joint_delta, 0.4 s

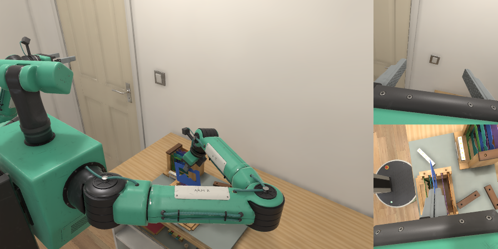R joints 84 54 -89 116 -81 65 -32, 516 -155 245, 0 45 -89, 100 1 0, 0. L joints 19 65 46 141 63 -85 -145, 420 455 626, 100 5 -7, 5 -100 5, 110. Torso joints 748. Base. Camera -220 -757 1009, 67 55 -50, 63 -78 -1

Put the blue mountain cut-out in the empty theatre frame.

R484496494493490491495499 B500500500
